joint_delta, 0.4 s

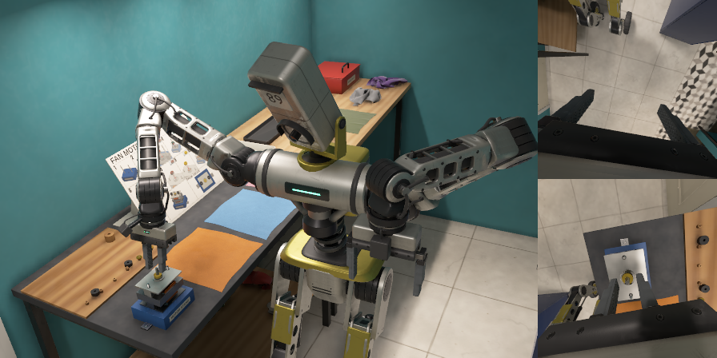R joints 5 118 -14 135 -81 58 37, 315 -344 147, 17 1 -99, 5 -100 0, 31. L joints -16 134 36 107 134 -89 37, 364 270 335, 0 0 -100, 0 100 0, 110. Torso joints 428. Base. Camera 1119 472 970, -76 -44 -47, -46 88 -7

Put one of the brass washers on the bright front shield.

R463509557463580567482500 L501500500501500500500500
